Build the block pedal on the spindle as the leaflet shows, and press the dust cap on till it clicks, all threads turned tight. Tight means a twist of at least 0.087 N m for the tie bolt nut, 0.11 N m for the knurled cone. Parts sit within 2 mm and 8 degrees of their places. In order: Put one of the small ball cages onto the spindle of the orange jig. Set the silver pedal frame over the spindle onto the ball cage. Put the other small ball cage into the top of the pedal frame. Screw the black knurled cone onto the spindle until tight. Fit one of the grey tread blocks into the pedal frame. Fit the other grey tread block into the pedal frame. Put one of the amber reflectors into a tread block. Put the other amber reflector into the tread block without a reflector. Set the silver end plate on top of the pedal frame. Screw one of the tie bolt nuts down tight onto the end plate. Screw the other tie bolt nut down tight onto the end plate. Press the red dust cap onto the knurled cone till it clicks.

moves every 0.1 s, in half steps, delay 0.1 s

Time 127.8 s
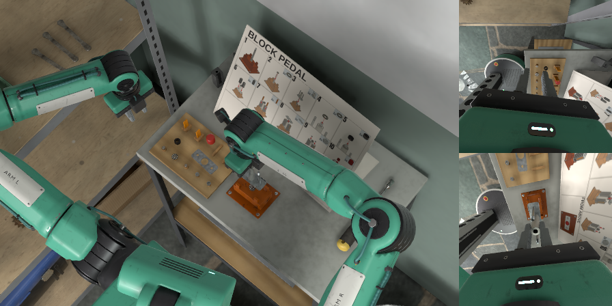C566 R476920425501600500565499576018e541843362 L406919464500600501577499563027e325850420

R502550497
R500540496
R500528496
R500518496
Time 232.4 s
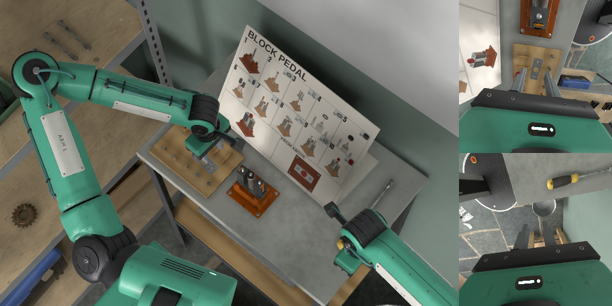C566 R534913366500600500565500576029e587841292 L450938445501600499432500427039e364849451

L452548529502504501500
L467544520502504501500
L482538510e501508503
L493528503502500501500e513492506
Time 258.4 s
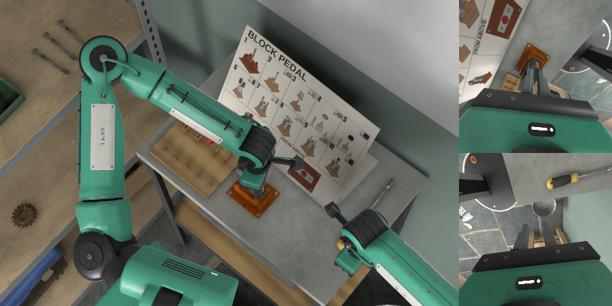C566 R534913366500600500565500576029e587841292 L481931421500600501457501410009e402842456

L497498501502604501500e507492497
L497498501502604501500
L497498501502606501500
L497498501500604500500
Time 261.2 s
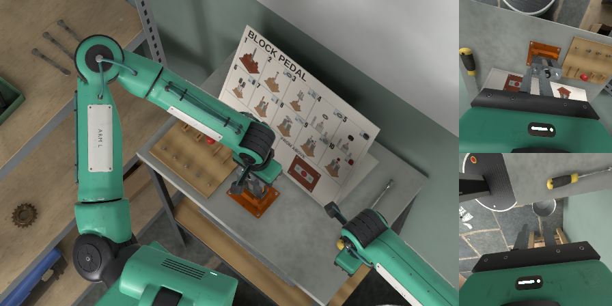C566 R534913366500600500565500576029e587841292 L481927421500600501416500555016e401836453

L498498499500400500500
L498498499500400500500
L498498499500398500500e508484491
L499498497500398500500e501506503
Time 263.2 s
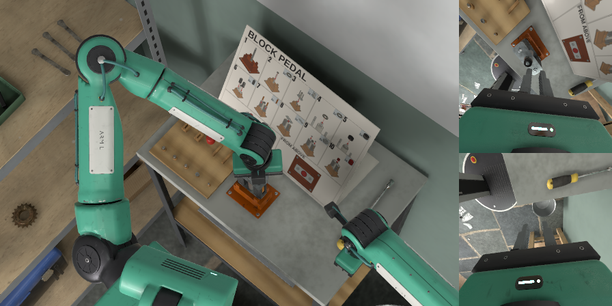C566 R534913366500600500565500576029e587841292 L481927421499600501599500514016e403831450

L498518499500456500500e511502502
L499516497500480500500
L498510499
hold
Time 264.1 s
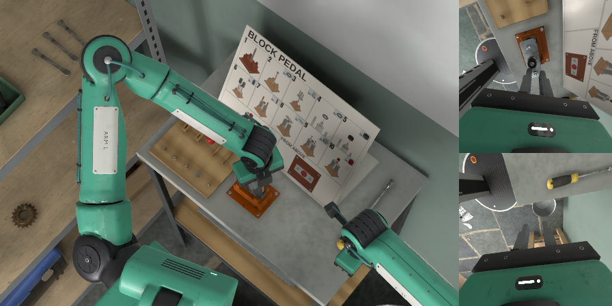C566 R534913366500600500565500576029e587841292 L481931421499600501591500542015e406830450

hold
L498500499500524500500
L498500499500566500500
L498500499500596500500
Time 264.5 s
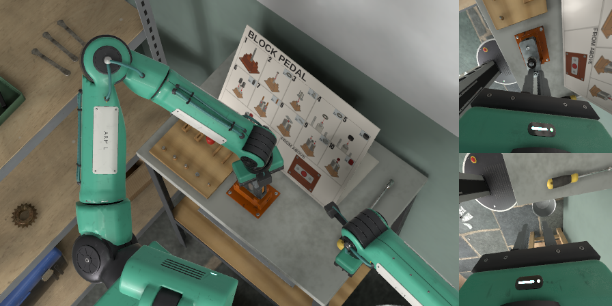C566 R534913366500600500565500576029e587841292 L481931421499600501594501535009e406831450

L498500499500606500500e492530516
L498500499498604499500
L498500499498604499500
L498500499500606500500e497526512
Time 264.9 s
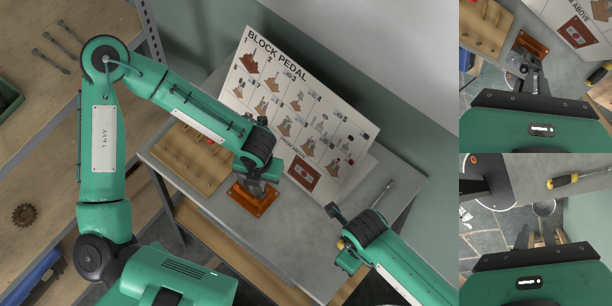C566 R534913366500600500565500576029e587841292 L481931421499600501592501460009e404836453

L498500499502606501500
L498500499500606500500e498524511
L497500498500606500500
L497500498500604500500e497522510
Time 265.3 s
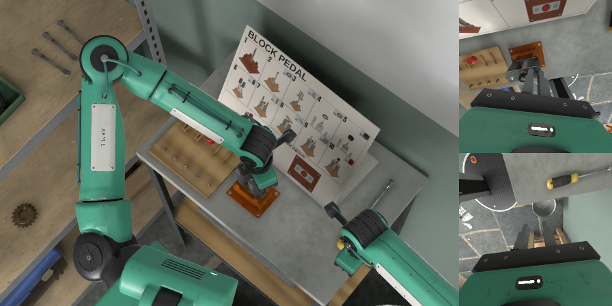C566 R534913366500600500565500576029e587841292 L481931421499600501535501406009e402840455

L497500498500606500500
L498500499500606500500e502500501
L497500501500604500500
L497500501501604498500
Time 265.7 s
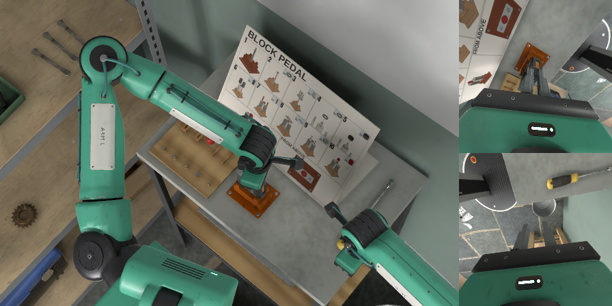C566 R534913366500600500565500576029e587841292 L481931421500600501456501410009e402843456

L497500501501606498500
L497500501500606500500e505500499
L497500501502604501500e508488495
L497500501503606499500
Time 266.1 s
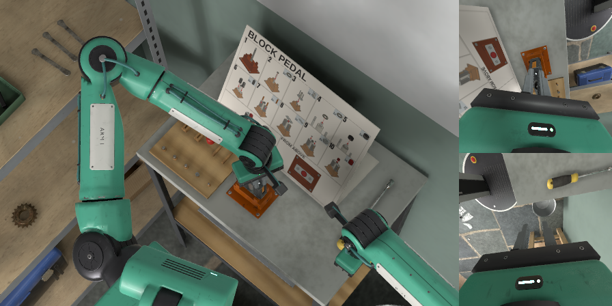C566 R534913366500600500565500576029e587841292 L481931421500600500405500469009e401843456

L497500501501606498500
L498500499500606500500
L498500499500606500500e507492497
L498500499500604500500
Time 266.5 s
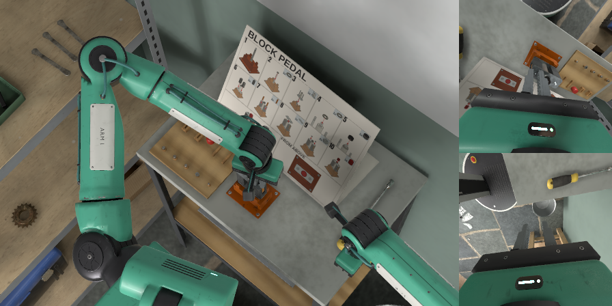C566 R534913366500600500565500576029e587841292 L481931421500600501412500547009e401844456

L498500499500604500500
L498500499500606500500
L498500499501606498500e498522508
L498500499501582498500
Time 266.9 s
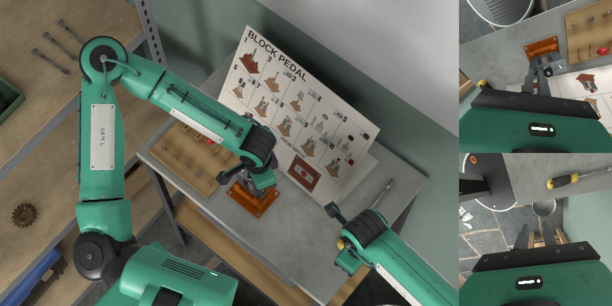C566 R534913366500600500565500576029e587841292 L481931421499600501473499596009e402843456

L498500499500538500500
hold
hold
L498500499500500500510
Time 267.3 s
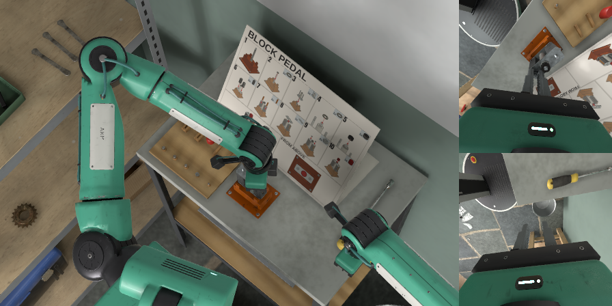C566 R534913366500600500565500576029e587841292 L481931421500600501509499600009e401846457

L498500499500500500507
hold
hold
L499494497
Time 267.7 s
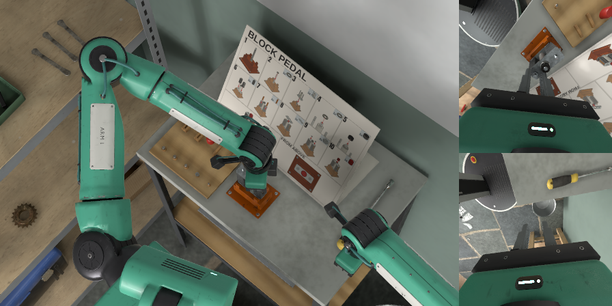C566 R534913366500600500565500576029e587841292 L481931421500600501509499600019e401846457

L499482497500490500500
L498470499500476500500
L498476499500444500500
L498492499500414500500e503488495
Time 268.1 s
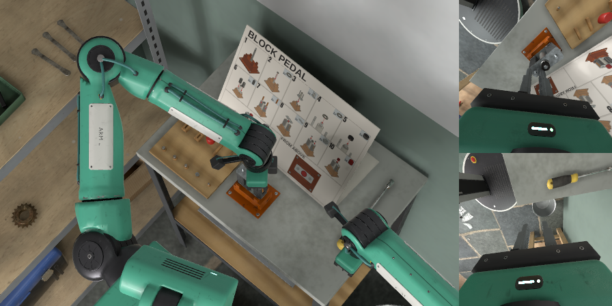C566 R534913366500600500565500576029e587841292 L481928421500600501501499600016e400844456

L499498497500402500500e505490496
L499500497500400500500
L498498499500400500500
L498498499500398500500e507482492
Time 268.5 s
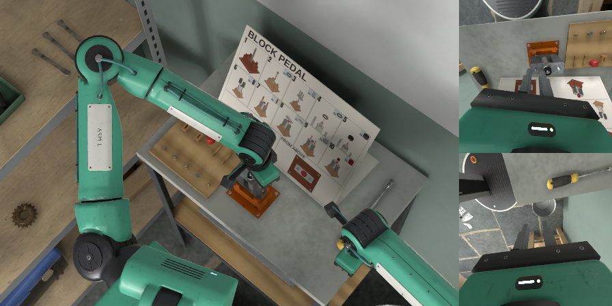C566 R534913366500600500565500576029e587841292 L481927421500600501436499577016e401840455

L498498499500398500500
L498498499500400500500
L499498497500400500500e509480489
L499498497502400501500
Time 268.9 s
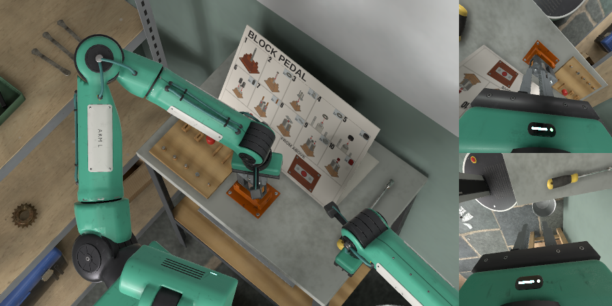C566 R534913366500600500565500576029e587841292 L480927421500600501400500510016e401835452

L498500499500398500500
L498498499500398500500e509480489
L498498499500400500500e503506502
L498498499500398500500e502508504
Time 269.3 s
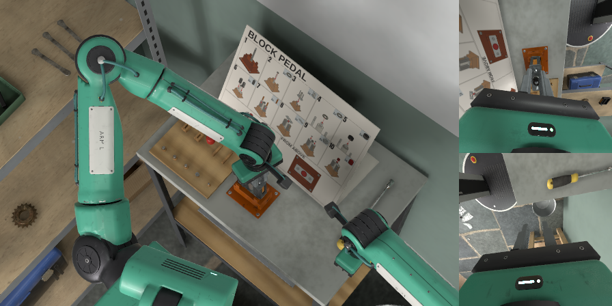C566 R534913366500600500565500576029e587841292 L480927421500600501422501438016e403830450

L498498499500398500500e505498499
L498498499500398500500e502506504
L499498497500398500500
L498498499500400500500e503504502
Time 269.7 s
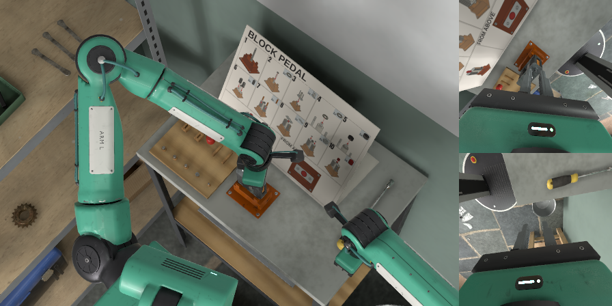C566 R534913366500600500565500576029e587841292 L481927421500600501488501401016e403830450

L498498499500400500500e499512506
L498500499500398500500
L498498499500400500500e501506503
L499498497500400500500e499510506
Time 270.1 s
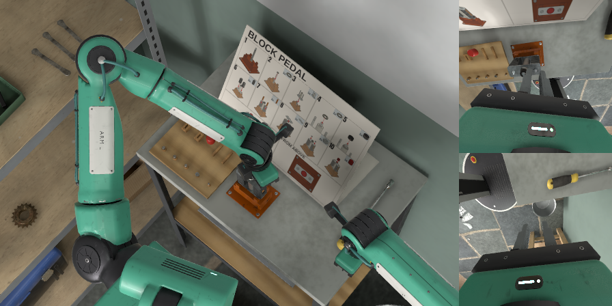C566 R534913366500600500565500576029e587841292 L481927421499600501561501420016e404830449

L498500499500398500500e502500501
L498498499501398498500e501504503
L499498497500398500500e503502502
L499502497500404500500
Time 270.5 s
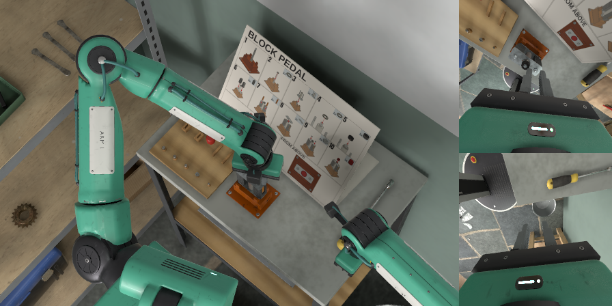C566 R534913366500600500565500576029e587841292 L481927421499600501599501485016e403831450

L498512499500428500500e508504502
L497520498500456500500e501530517
L498518499501480498500e502528515
L498510499e503512507
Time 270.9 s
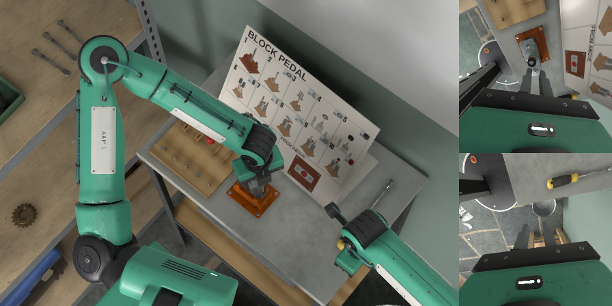C566 R534913366500600500565500576029e587841292 L481929421499600501592501540016e404832451

L499502497500500500500e503504502
L499500497
hold
hold
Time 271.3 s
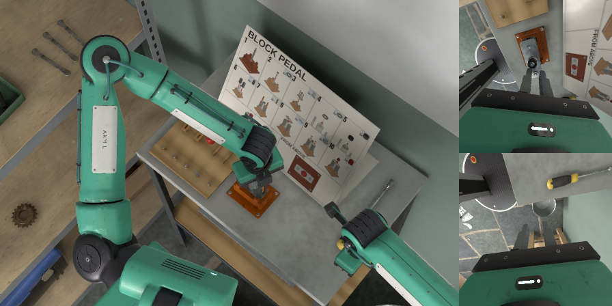C566 R534913366500600500565500576029e587841292 L481931421499600501591500542016e405833451

L498498499500500500484
hold
hold
hold
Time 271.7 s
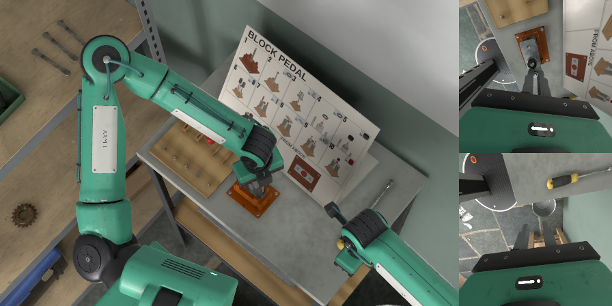C566 R534913366500600500565500576029e587841292 L481931421499600501591500542009e405833451

L498498499500508500500
L498498499500544500500
L498498499500584500500
L498498499500602500500e493526515
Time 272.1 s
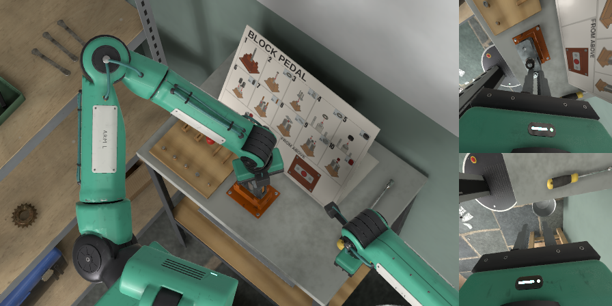C566 R534913366500600500565500576029e587841291 L481931421499600501598501519009e404834452

L498498499500606500500
L498498499500606500500
L498498499500604500500e495524511
L498498499500606500500
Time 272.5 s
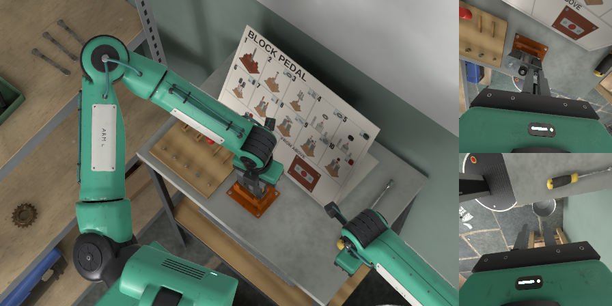C566 R534913366500600500565500576029e587841291 L481931421499600501582501443009e403838454

L497498498500606500500
L497498498500606500500e497522510
L497498498500606500500
L498498499500606500500e505492496
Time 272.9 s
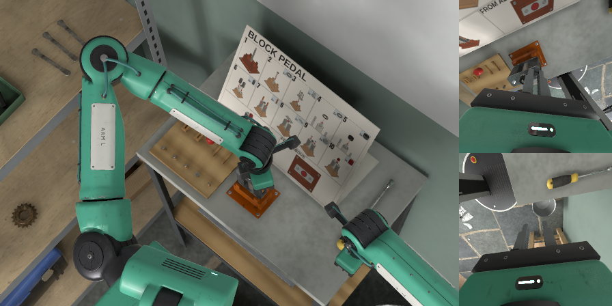C566 R535913366500600500565500576029e587841292 L481931421500600501515501401009e402843456

L498498499500606500500
L498498499500604500500
L497498501500604500500
L497498501502604501500e505496499
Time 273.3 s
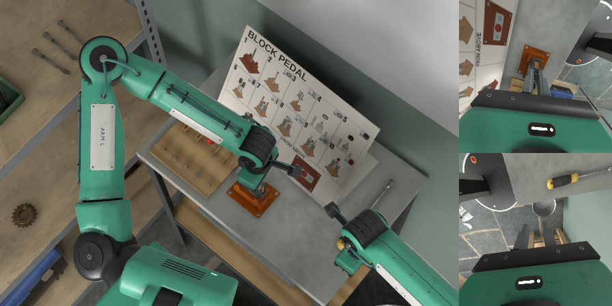C566 R534913366500600500565500576029e587841292 L481931421500600501439500421009e402843456

L497498501502604501500
L497498501500606500500
L497498501500606500500
L498498499501604498500e505490496
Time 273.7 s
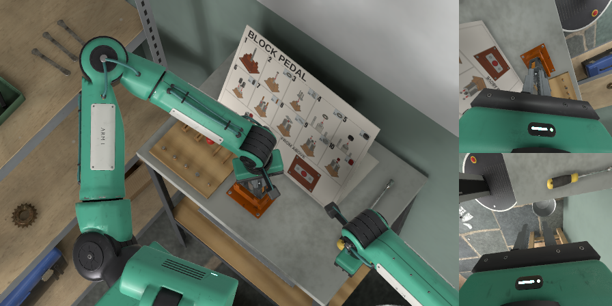C566 R534913366500600500565500576029e587841292 L481931421499600501401500489009e402843456

L498498499501606498500
L498498499500606500500
L498498499500606500500
L498498499501606498500e503500499
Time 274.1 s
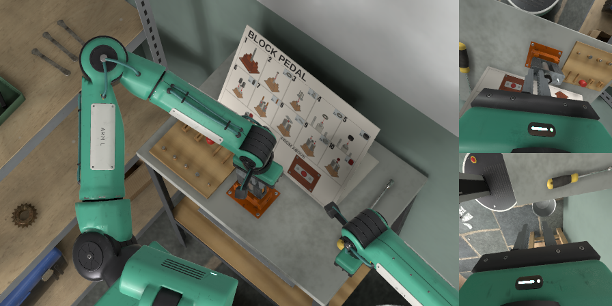C566 R534913366500600500565500576029e587841292 L481931421499600501423499564009e402843456

L498498499501604498500e502492497
L498498499500604500500
L498498499500598500500
L498498499500560500500
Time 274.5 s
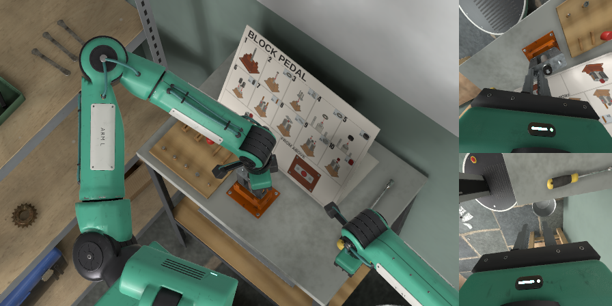C566 R534913366500600500565500576029e587841292 L481931421500600501492499600009e402843456

L498498499500520500500
hold
L498498499500500500500
L498498499500500500510
L498498499500500500507
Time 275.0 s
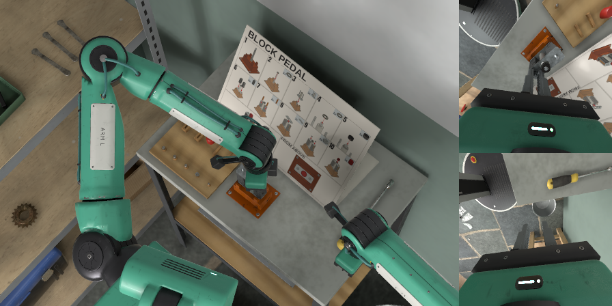C566 R534913366500600500565500576029e587841292 L481931421500600501509499600009e402844456

hold
hold
L498496499500498500500
L499482497500490500500
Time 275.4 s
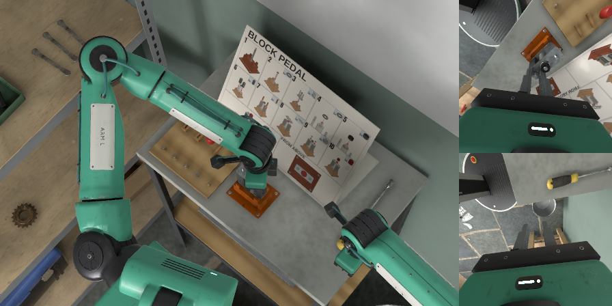C566 R534913366500600500565500576029e587841292 L481931421500600501509499600016e401844456

L499470497500476500500
L498476499500446500500
L498490499500416500500e501486494
L498498499500402500500e506488494
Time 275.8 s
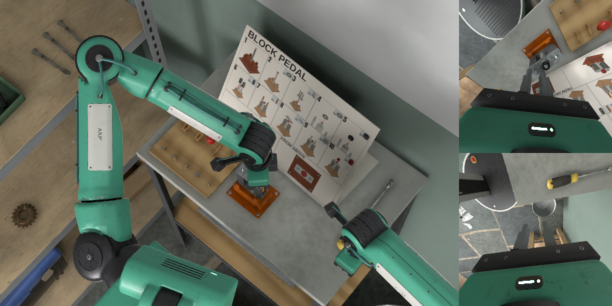C566 R534913366500600500565500576029e587841292 L481927421500600500487500599016e400840455

L499500497500398500500
L499500497500398500500
L499498497502398501500e507482492
L498498499502400501500
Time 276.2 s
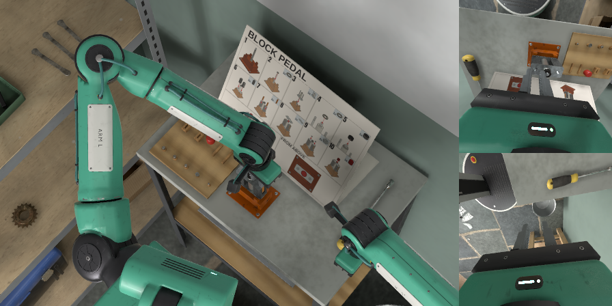C566 R534913366500600500565500576029e587841292 L481927421500600500422500563016e401836453

L498498499500400500500
L498498499500400500500
L498498499500400500500e508484491
L499498497500400500500e502506504
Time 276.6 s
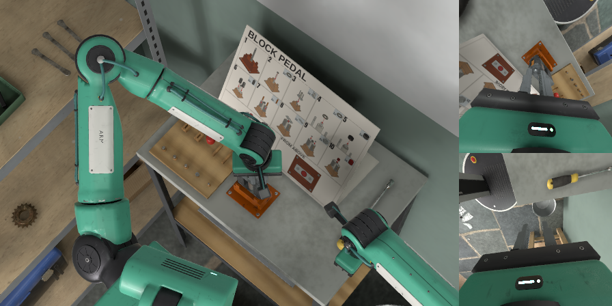C566 R534913366500600500565500576029e587841292 L480927421500600501400500490016e403831450

L498498499500398500500
L498498499500398500500e505494496
L499498497500400500500e501508505
L499500497500400500500
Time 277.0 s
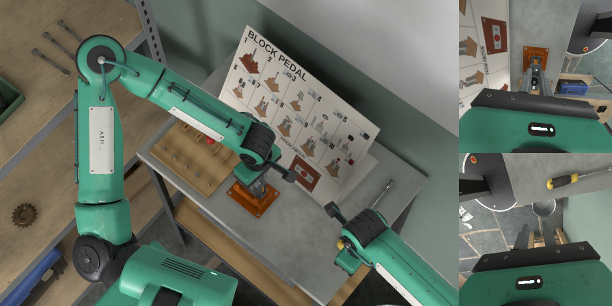C566 R534913366500600500565500576029e587841292 L481927421500600501436501423016e403830450

L497498501500400500500e504504500
L498498499500400500500e499512506
L498500499500398500500
L498498499500398500500e501504503
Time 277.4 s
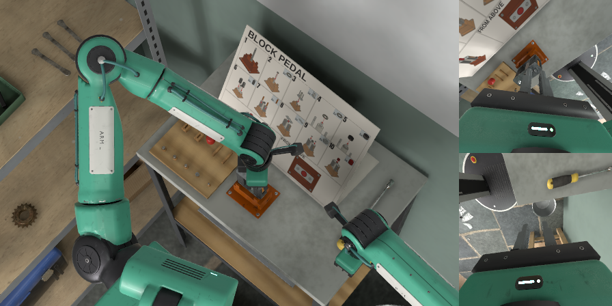C566 R534913366500600500565500576029e587841292 L481927421500600501507501400016e403831450

L499496497500400500500e499510506
L498500499500398500500e504502500
L498498499500398500500e501506503
L499498497500400500500
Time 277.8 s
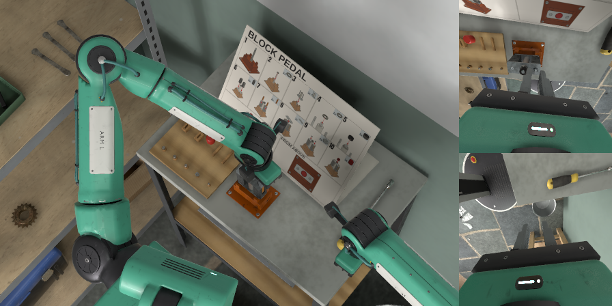C566 R534913366500600500565500576029e587841292 L481927421499600501575501434016e403830450

L498498499500400500500e501504503
L498498499500398500500e499510506
L498502499500404500500
L499512497501430498500e511494497
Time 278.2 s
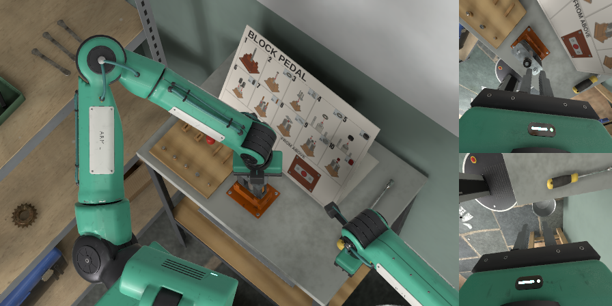C566 R534913366500600500565500576029e587841292 L481927421499600501600501505016e403831450

L499522497501456498500
L498520499500480500500
L498510499
hold
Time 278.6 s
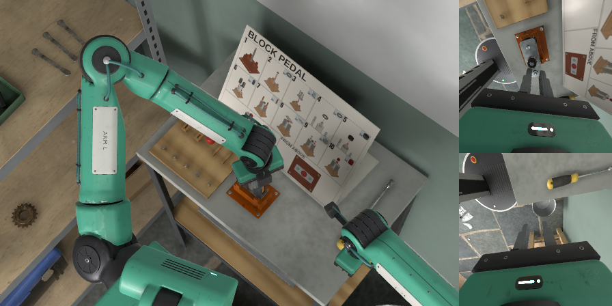C566 R534913366500600500565500576029e587841292 L481931421499600501591500541016e405830450

L497500498
hold
hold
L498498499500500500484
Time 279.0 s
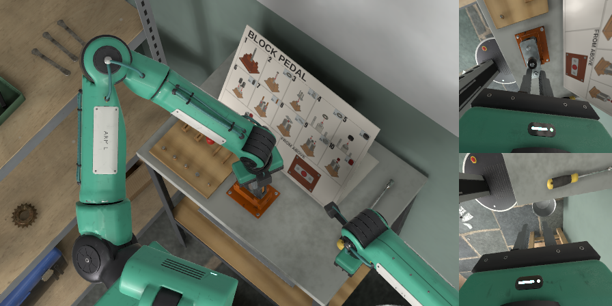C566 R534913366500600500565500576029e587841292 L480931421499600501591500541016e406830450

hold
hold
hold
L499498497500506500500
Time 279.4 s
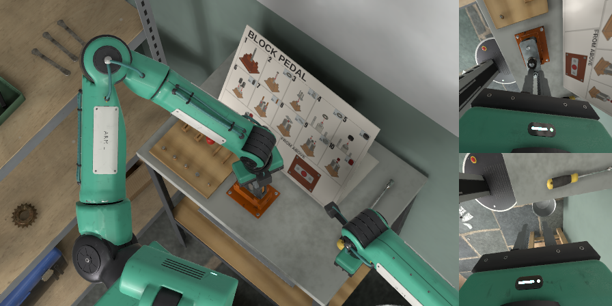C566 R534913366500600500565500576029e587841292 L481931421499600501591500541009e406830450

L499498497500544500500
L499498497500584500500
L498498499500602500500e492530516
L498498499500604500500
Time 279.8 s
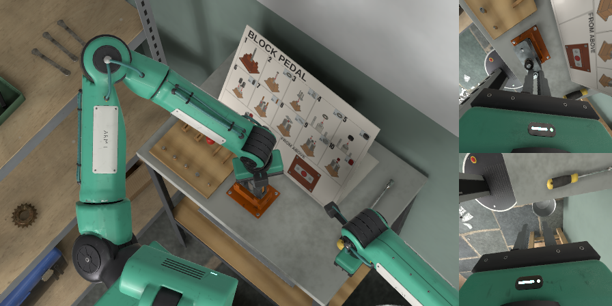C566 R534913366500600500565500576029e587841292 L481931421499600501600501510009e405832451

L498498499500604500500
L497498498500604500500e494526513
L497498498500604500500
L497498498500606500500e497524510
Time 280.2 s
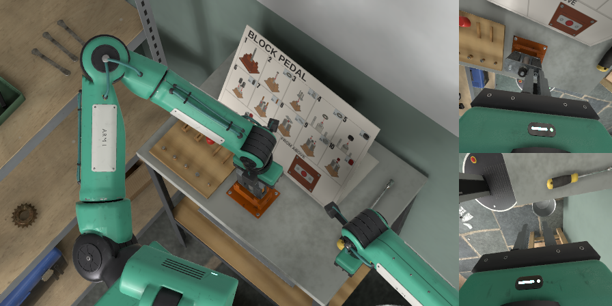C566 R534913366500600500565500576029e587841291 L481931421500600501577501436009e403838454

L497498498500606500500
L497498498500604500500e500522507
L497498498502606501500
L497498498502604501500e499520509
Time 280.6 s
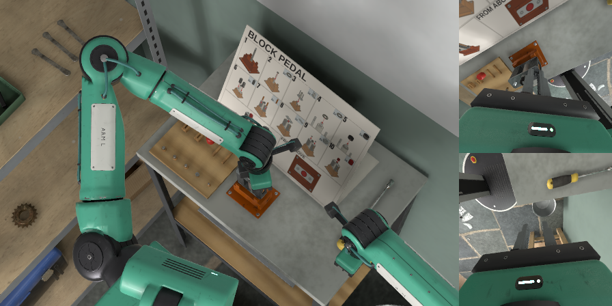C566 R534913366500600500565500576029e587841291 L481931421500600501507501400009e402842456

L497498498500604500500e503498499
L496498500500604500500
L497498501502604501500
L497498501502604501500
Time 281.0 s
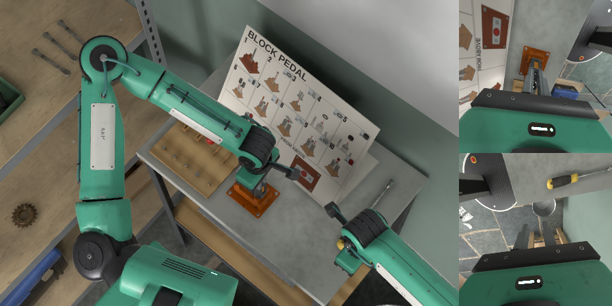C566 R534913366500600500565500576029e587841292 L481931421500600501433501426009e402843456

L497498501500604500500e504494498
L497498501500604500500
L497498501502604501500
L497498501503606499500
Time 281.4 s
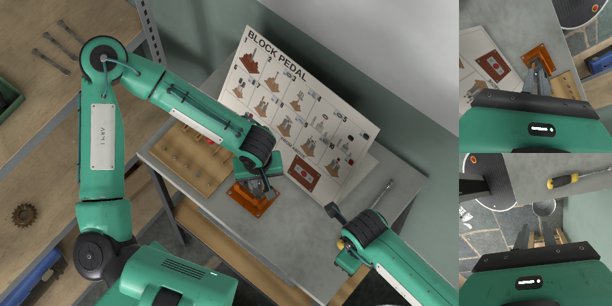C566 R534913366500600500565500576029e587841292 L481931421500600500400500496009e402843456

L497498501501604498500e501500498
L498498499500602500500e505492496
L498498499500592500500
L498498499500580500500
